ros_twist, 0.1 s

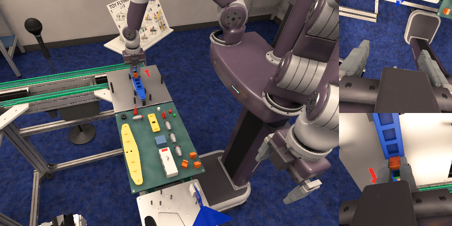R 429 -341 1005, 0 0 -100, 100 -1 0, 19. L 252 398 1234, 0 0 -100, 0 -100 0, 94. Base. Camera 563 522 1685, -23 -62 -75, -95 32 3

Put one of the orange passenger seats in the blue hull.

right_twist: {linear: {x: -0.004, y: 0.000, z: -0.023}, angular: {x: 0.00, y: 0.00, z: 0.00}}
right_gripper: {position: 0.009}
left_twist: {linear: {x: -0.004, y: 0.001, z: 0.001}, angular: {x: 0.00, y: 0.00, z: 0.00}}
left_gripper: {position: 0.094}
cmd_vel: {linear: {x: 0.000, y: 0.000}, angular: {z: 0.00}}
